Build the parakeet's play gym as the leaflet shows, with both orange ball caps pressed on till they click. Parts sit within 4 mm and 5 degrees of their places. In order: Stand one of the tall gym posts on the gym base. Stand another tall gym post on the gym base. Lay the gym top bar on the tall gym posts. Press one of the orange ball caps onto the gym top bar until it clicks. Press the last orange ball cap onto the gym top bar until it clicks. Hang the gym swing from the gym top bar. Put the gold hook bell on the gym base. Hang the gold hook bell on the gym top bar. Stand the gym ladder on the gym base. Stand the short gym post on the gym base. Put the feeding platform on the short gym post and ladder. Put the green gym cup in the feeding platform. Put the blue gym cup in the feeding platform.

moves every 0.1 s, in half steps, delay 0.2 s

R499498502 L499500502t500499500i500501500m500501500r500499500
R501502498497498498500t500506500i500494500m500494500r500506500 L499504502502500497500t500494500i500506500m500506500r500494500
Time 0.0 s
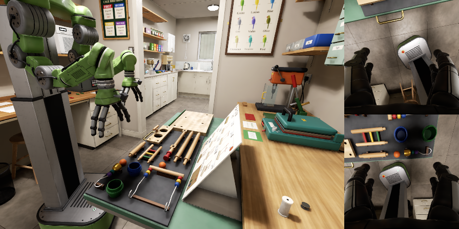C519 R442563391504600502460503408126t518426647i518574647m482574647r482426647e372521420 L437563484501600495446496416126t518574647i518426647m482426647r482574647e371524520

R505508496492496497500t500512500i500489500m500489500r500511500 L500512503508500493500t500488500i500512500m500512500r500488500
R516516492485494493500t500511500i500489500m500489500r500511500 L501526506514500488500t500489500i500512500m500512500r500488500e488506503
R527524488476492489500t500509499i500490499m500490499r500510499e500514503 L504540508521502483500t500491500i500511500m500511500r500489500e481512505
R535528484469490484500t500506500i500489500m500489500r500511500 L509546512524502475500t500494500i500511500m500511500r500489500
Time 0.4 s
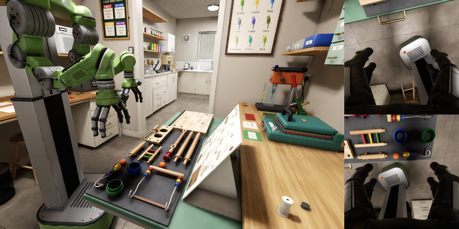C519 R444565390506600496463499407111t518437647i518563647m482563647r482437647e372523421 L438566485505600500446503416110t518563647i518437647m482437647r482563647e370525520

R539530482466490482500t500505500i500489500m500489500r500511500 L514544511525502471500t500495500i500511500m500511500r500489500
R541528479466492479500t500505500i500488500m500488500r500512500 L520540510523502467500t500495500i500511500m500511500r500489500
R543526477465494476500t500507500i500489500m500489500r500511500 L524534511520502465500t500493500i500511500m500511500r500489500
R543522477468494473500t500508500i500489500m500489500r500511500 L527528511516502462500t500492500i500511500m500511500r500489500
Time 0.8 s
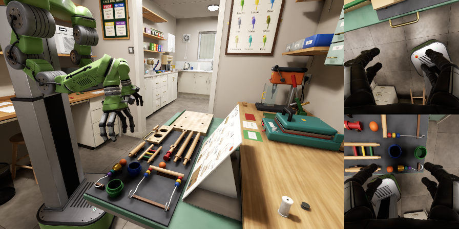C519 R453571385518595475467482407090t518444647i518551647m482551647r482449647e370529423 L442575487524596517448527419090t518556647i518450647m482450647r482550647e366530521

R540518478469496471500t500508500i500488500m500488500r500512500 L530520508515502461500t500491500i500512500m500512500r500488500
R537514475470498470500t500508500i500488500m500488500r500512500 L532514507512502461500t500491500i500512500m500512500r500488500
R534512473472498468500t500509500i500488500m500488500r500512500 L536508505509502459500t500491500i500512500m500512500r500488500
R531508473473498466500t500509500i500495500m500495500r500505500 L538502504504502458500t500492500i500512500m500512500r500488500
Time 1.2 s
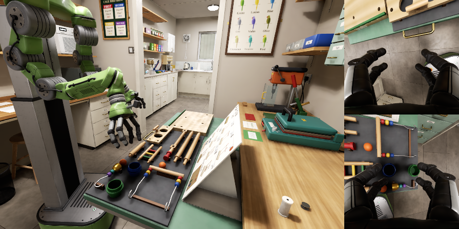C519 R462575380535583456465468412067t518454647i518537647m482537647r482463647e366535424 L449579489548584526457549424066t518545647i518464647m482464647r482536647e362535524

R526506472473500466500t500511500i500495500m500495500r500505500 L538498499502504458500t500490500i500511500m500511500r500489500
R522502474476500466500t500512500 L540494498500506460500t500488500i500506500m500506500r500494500
R518500473478498466500t500504499i500492498m500492498r500508498 L541490496499506459500t500488500i500504500m500504500r500496500
R515496474480496464500t500513496i500477493m500477493r500523493 L540486493496506459500t500497499i500503499m500503499r500497499
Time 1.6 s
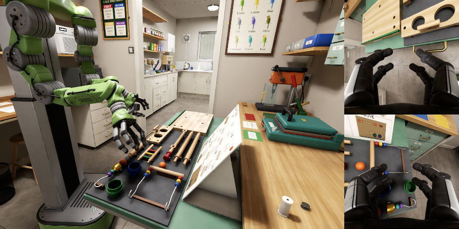C519 R469576373551564443457461418047t518467647i518530647m482530647r482470647e361540425 L458579489570566527471561426041t518533647i518476647m482476647r482524647e359539526

R512494474481496463500t500502500i500497500m500497500r500503500 L540484490493508460500t500492497i500515495m500515495r500485495
R509494479482494464500t500511498i500490497m500490497r500510497 L541480489492512461500t500496500i500501500m500501500r500499500
R506492482486490466500t500497502i500512503m500512503r500488503 L542478484489514461500i500497501m500497501r500503501
R504492485488488466500 L542476482488516463500t500501501i500496502m500496502r500504502
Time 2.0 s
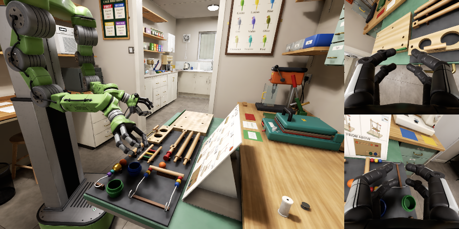C519 R472575368566541438450462422027t518475645i518518645m482518645r482482645e356543427 L468575486587545520485564425022t518523645i518485644m482485644r482515644e358542528

R503492490490486467500 L543474477487518465500t500499500i500497501m500497501r500503501
R502494497495484471500 L542476474484520468500i500498500m500498500r500502500
R502490501498480473500 L543476470485524471500
R501492506499478474500 L540480468484526475500
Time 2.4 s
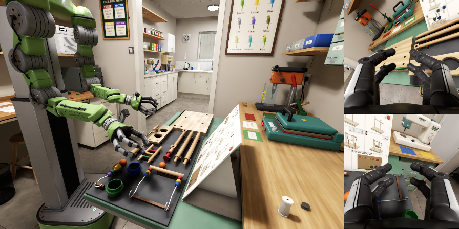C519 R474573366579521443450468419039t518473647i518527646m482527646r482473646e353547428 L477570481597523505490559420028t518523646i518479647m482479647r482521647e358545527

R500492510501474478500 L538482464486530479500
R501492516505472481500 L538486461485532483500
R501490518508472483500 L536488460487532487500
R501490521508470486500 L532494459489534494500
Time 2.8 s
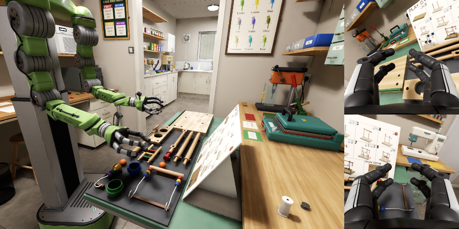C519 R475571368590509458461477411039t518472647i518527646m482527646r482473646e352548430 L485566472598508484482552417028t518522646i518478646m482478646r482522646e361547525

R500490523510468490500 L529498459491536498500
R499488524510468493500 L524506458492536504500
R498488526511466499500e512496497 L522512459494536508500
R496486525512466501500e515496494 L516516462496534512500
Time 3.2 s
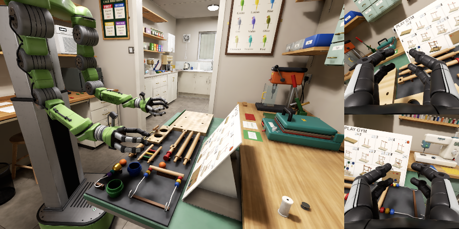C519 R475569374598504479479486403039t518472647i518527646m482527646r482473646e354546430 L491566462592505460463547420028t518522646i518478646m482478646r482522646e366550522

R493484522511466506500e517498491 L512518464499534514500
R490480520511466509500e520492487 L507520465501534518500e541488489
R488482516510468513500 L502528468506534522500
R483478512507470518500 L498532473509532525500
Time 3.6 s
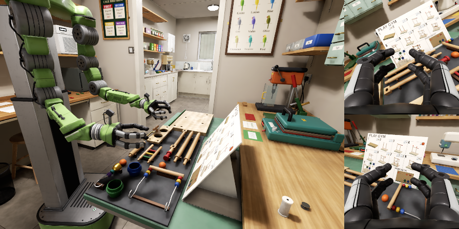C519 R474567379600508503503494400039t518472647i518528646m482528646r482472646e357545429 L494570453578512439440541431028t518522646i518478646m482478646r482522646e374548519

R481474508504472521500 L496530479511530526500
R475470503502476524500 L491530483512530527500
R472466496499478527500 L487532487514528528500
R467462490497482530500 L485530491516526528500
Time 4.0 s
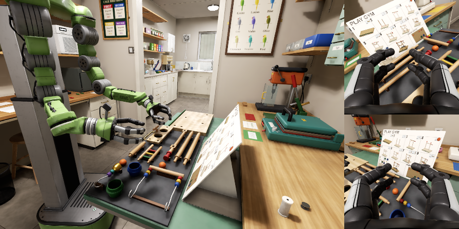C519 R470562381594524524524501403039t518472647i518528646m482528646r482473646e360542425 L492578447557532424418531452028t518522646i518478646m482478646r482522646e382546518

R463458482493484532500 L481530495519524527500
R460456477488490531500 L479526501519522527500
R458452473486494532500 L478526506522520527500
R465458476486498527500 L476524512525518527500
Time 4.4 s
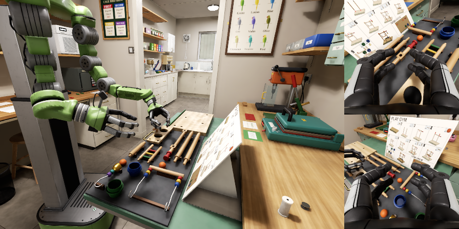C519 R463556378585543530532503405039t518472647i518527646m482528646r482473646e364538421 L488585446539549422408521467028t518522646i518478646m482478646r482522646e390542516

R475466483488498519500 L475520516526518525500
R486478492493498510500 L475518519528516526500
R494488498 L477516523529516525500
R497496500499500502500 L476512527531514522500
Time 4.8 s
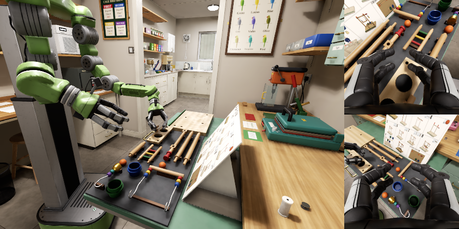C519 R457550374578557527533500406039t518472647i518527646m482528646r482473646e366534418 L483590449519568429402508481028t518522646i518478646m482478646r482522646e397538514

L476506532534514521500
L479500534534512521500
L479498537534512518500
R499498502 L481494538535512517500
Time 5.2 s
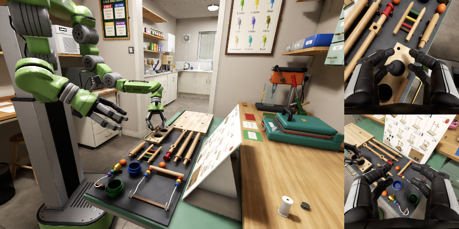C519 R457550373577558527533500406039t518472647i518527646m482528646r482473646e366534417 L478592456501584445400496491028t518522646i518478646m482478646r482522646e403533512

L482488539536512515500
L487480540539510512500
L489478544540508510500
L491472541537508508500
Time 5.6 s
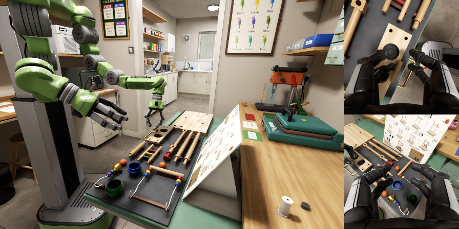C519 R457550373577558527533500406039t518472647i518527646m482528646r482473646e366534417 L474591465489594469401487496028t518522646i518478646m482478646r482522646e408527509

L492470540535508507500
L494474534531508506500
L496480525522506504500
L497488513513504503500
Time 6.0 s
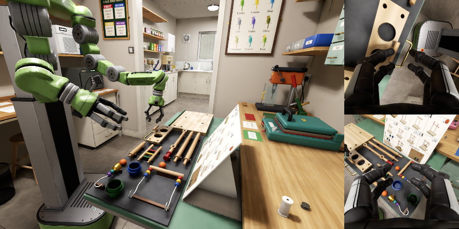C519 R457550373577558527533500406039t518472647i518527646m482528646r482473646e366534417 L473586474483598494401483497028t518522646i518478646m482478646r482522646e411522505

L498494506
hold
hold
hold
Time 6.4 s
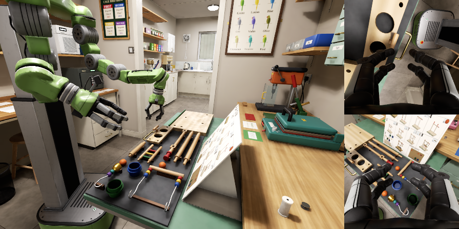C519 R457550373577558527533500406039t518472647i518527646m482528646r482473646e366534417 L473584476482598500402482498028t518522646i518478646m482478646r482522646e412520504

hold
hold
R496496505 L496498502
hold
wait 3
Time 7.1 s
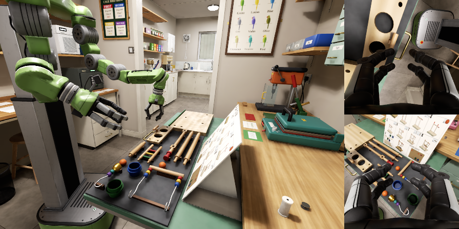C519 R457549374577558527533500406039t518472647i518527646m482528646r482473646e365534418 L473584476482598500402482498028t518522646i518478646m482478646r482522646e412520504

B505502496
B514506489
B524511481
B533515474
B541518469
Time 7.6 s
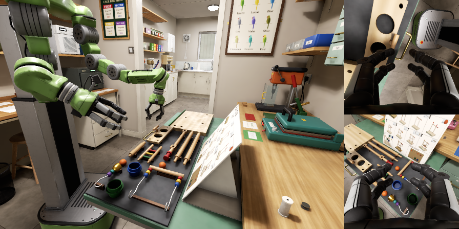C519 R457549372578557525531500405039t518472647i518527646m482528646r482473646e369534419 L475584474483598500402483500028t518522646i518478646m482478646r482522646e418520504

B547520464
B552521460
B556522456
B558523455
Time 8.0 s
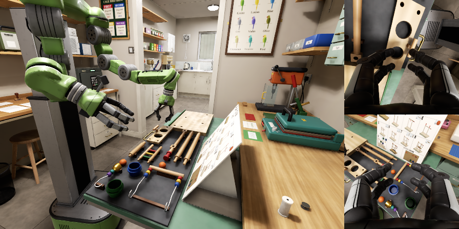C519 R466549370580558518522500402039t518472647i518527646m482528646r482473646e382534424 L493584469482598502402482509028t518522646i518478646m482478646r482522646e440520504

B557524455
B555523457
B552522459
B547520463
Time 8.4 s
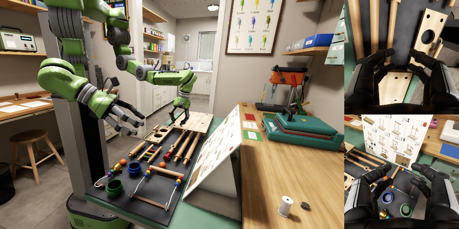C519 R475550363581558508509500400039t518472647i518527646m482528646r482473646e399534428 L515584458483598504404482522028t518522646i518478646m482478646r482522646e466520500

B541517468
B533514474
B524510481
B514506489
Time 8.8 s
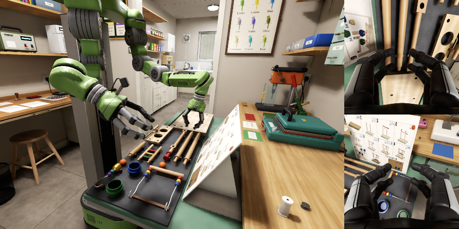C519 R482549357582558499499500400039t518472647i518527646m482528646r482473646e412534429 L532585448483598506407482532028t518522646i518478646m482478646r482522646e485520495

hold
hold
hold
hold
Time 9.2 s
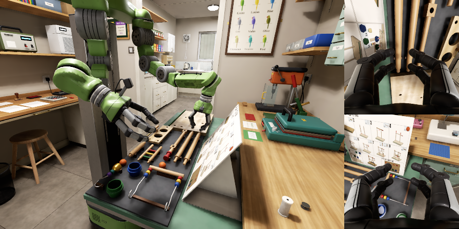C519 R484549355582558497496500400039t518472647i518527646m482528646r482473646e415534430 L536584444483598506408482534028t518522646i518478646m482478646r482522646e489520493

hold
hold
hold
hold
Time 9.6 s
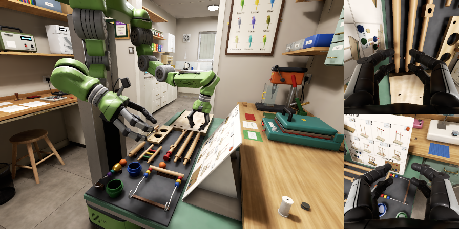C519 R483549355582558497496500400039t518472647i518527646m482528646r482473646e415534429 L536584444483598506408482534028t518522646i518478646m482478646r482522646e490520493

hold
R498500503 L498500503
R499510502e501512498 L499510502e503512500
R500524503e501526498 L500524503e501526498
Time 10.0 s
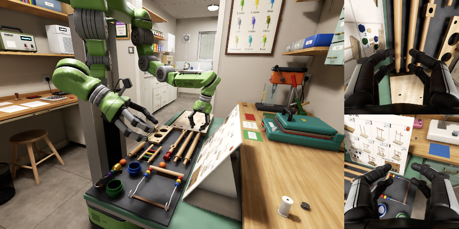C519 R484549355582558497496500400039t518472647i518527646m482528646r482473646e415534429 L536584444483598506408482534028t518522646i518478646m482478646r482522646e489520493

R500530503e501534498 L500532503e501532498
R500522503e501526498 L500524503e501524498
hold
hold
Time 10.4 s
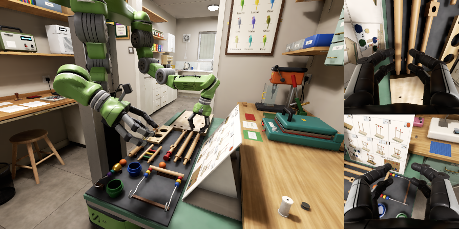C519 R484555355582558497496500400039t518472647i518527646m482528646r482473646e415540429 L536590444483598506408482534028t518522646i518478646m482478646r482522646e490526493

hold
hold
hold
L500508500
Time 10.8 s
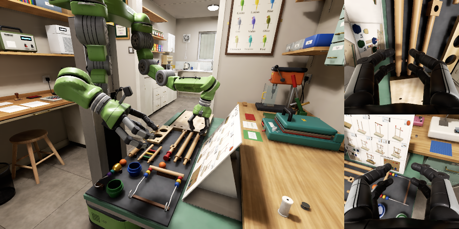C519 R484555355582558497496500400039t518472647i518527646m482528646r482473646e415540429 L536590445483598506408482534028t518522646i518478646m482478646r482522646e490526493

L500518500
L498534499
L498544499
L497548500498502499500
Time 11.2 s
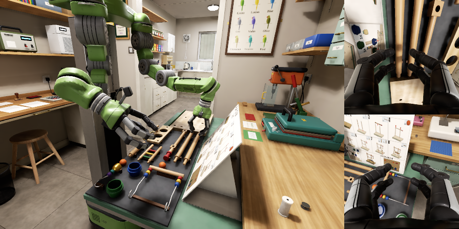C519 R484555355582558497496500400039t518472647i518527646m482528646r482473646e415540429 L536593444483598506408482534028t518522646i518478646m482478646r482522646e490527493

L497546500
L496540502
L495532504
L495522504
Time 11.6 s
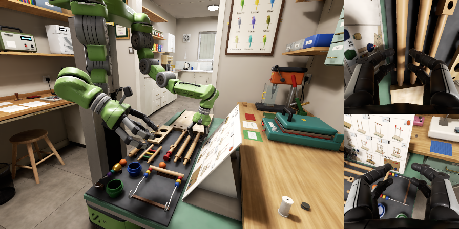C519 R484555355582558497496500400039t518472647i518527646m482528646r482473646e415540429 L536603444483598506408482535028t518522646i518478646m482478646r482522646e490529492

L496512502
L498506503
hold
hold
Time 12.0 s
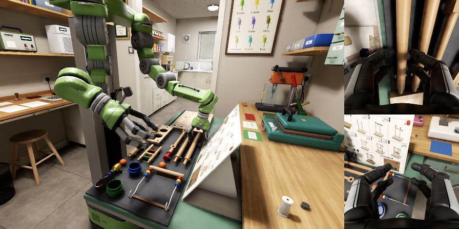C519 R484555355582558497496500400039t518472647i518527646m482528646r482473646e415540429 L535607444483598506408482535028t518522646i518478646m482478646r482522646e490530492

L499498502
hold
L499492502
L499482502
L498468499
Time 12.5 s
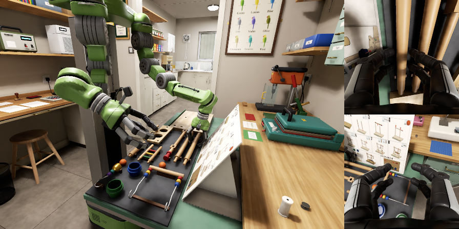C519 R484555355582558497496500400039t518472647i518527646m482528646r482473646e415540429 L535607444484598506408483535028t518522646i518478646m482478646r482522646e490530492

L498458496499500502500
L502456491498500503500
L503460487496498505500
L504472485495498504500
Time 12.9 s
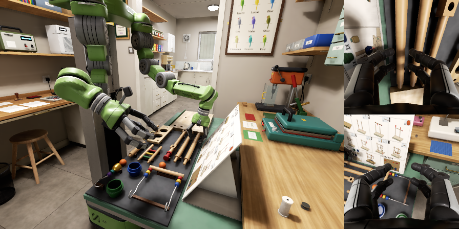C519 R484555355582558497496500400039t518472647i518527646m482528646r482473646e415540429 L535599442483598505408482535028t518522646i518478646m482478646r482522646e490528492

L504482488495500504500
L502492494
L501496498499500502500
hold
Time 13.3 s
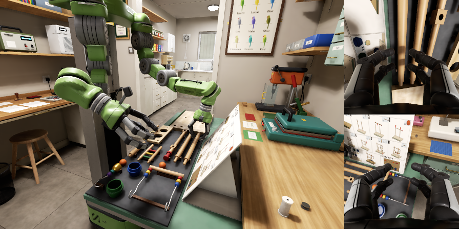C519 R484555355582558497496500400039t518472647i518527646m482528646r482473646e415540429 L536596440481598502408481535028t518522646i518478646m482478646r482522646e492525491

hold
L496508505
L494520505
L490534503
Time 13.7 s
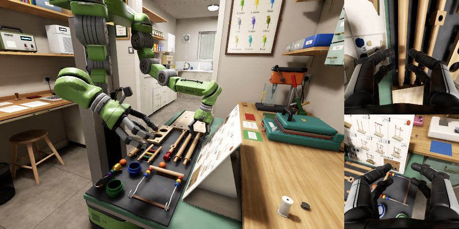C519 R484555355582558497496500400039t518472647i518527646m482528646r482473646e415540429 L536596439480598502408481535028t518522646i518478646m482478646r482522646e492525491

L489540501
L490540503498498499500
L490534503
L493526502
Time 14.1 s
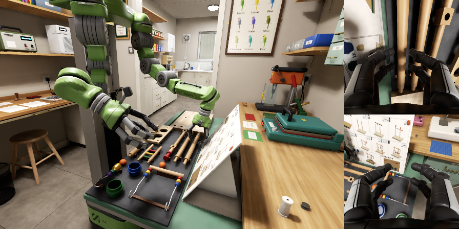C519 R484555355582558497496500400039t518472647i518527646m482528646r482473646e415540429 L534604440480598502408481535028t518522646i518478646m482478646r482522646e491528491

L496516502
L498506503
hold
hold
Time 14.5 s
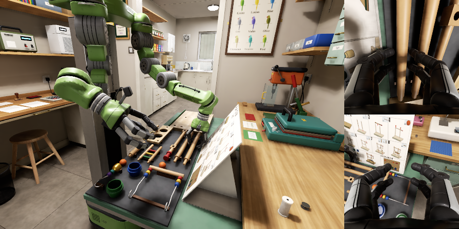C519 R484555355582558497496500400039t518472647i518527646m482528646r482473646e415540429 L533608440480598501408481534028t518522646i518478646m482478646r482522646e491529491

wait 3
Lr500501501
Lt500495500i500505500m500505500r500495500
Lt500490500i500510500m500510500r500490500
L499500502t500497499i500506498m500506498r500494498
Lt500492497i500513495m500513495r500488495
Lt500487494i500519492m500519492r500482492
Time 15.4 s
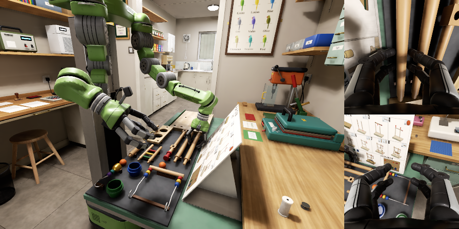C519 R484555355582558497496500400039t518472647i518527646m482528646r482473646e415540429 L533608440480598502408481534018t518517647i518483647m482483647r482516647e491529491

Lt500486494i500519492r500481492
hold
hold
hold
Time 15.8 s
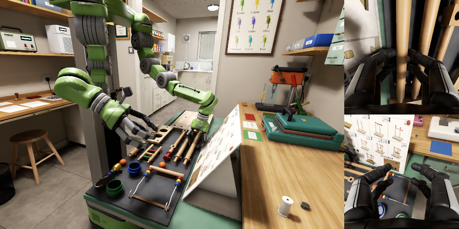C519 R484555355582558497496500400039t518472647i518527646m482528646r482473646e415540429 L533608440481598501408481534015t518516645i518485645m482485645r482515645e491529491

hold
L500496503
hold
hold
hold
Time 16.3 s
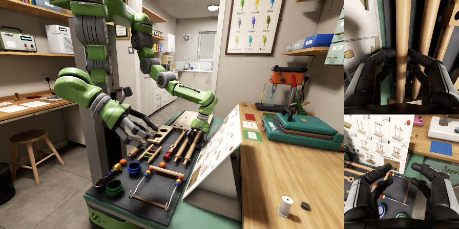C519 R484555355582558497496500400039t518472647i518527646m482528646r482473646e415540429 L533608440481598501408481534015t518516645i518485645m482485645r482514645e491529491

hold
Lt500492497i500513495m500512495r500488495
Lt500494499m500511495r500489496
Lt500509504i500492505m500494504r500507504
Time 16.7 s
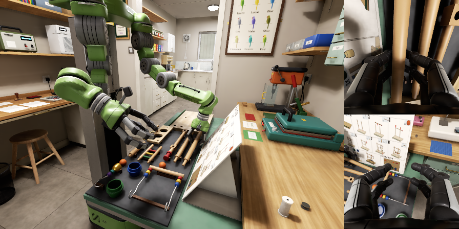C519 R484555355582558497496500400039t518472647i518527646m482528646r482473646e415540429 L533608440481598501408481534000t518507642i518496641m482494642r482505642e491529491

L499496502t500504502i500497502m500499501r500502502
L499490502t500505503i500493504m500494503r500506504
L502478504t500500501i500499501m500499501r500501501
L508462506497500500500t500495498i500508497m500507497r500493497e504498505
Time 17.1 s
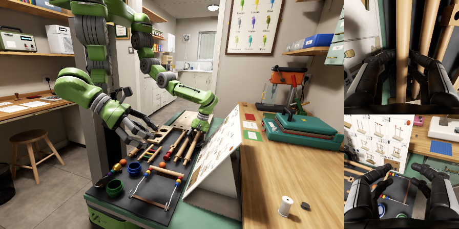C519 R484555355582558497496500400039t518472647i518527646m482528646r482473646e415540429 L533607440481598502408481534006t518513645i518491645m482491645r482509645e491529491

L516450515496496499500t500489495i500516492m500515493r500485492e501502516
L526444532490490497500r500487494
L534446554484486495500i500510496
L541454574478480493500t500495498i500508497m500509496r500491496
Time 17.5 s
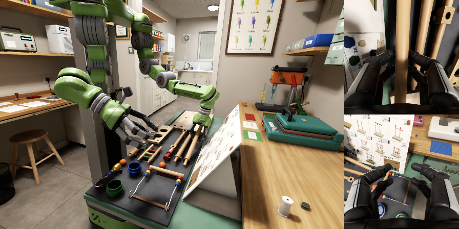C519 R484555355582558497496500400039t518472647i518527646m482528646r482473646e415540429 L537598442482598497407484532000t518508644i518496643m482494644r482506643e490530495

L547460587472476491500t500496499i500507498m500508497r500492497
L548462592470474490500t500497499i500505498m500507498r500493498
L545462593471476488500t500497499i500503498m500505498r500495498
L544462594473476489500t500499500i500500499m500502499r500498499
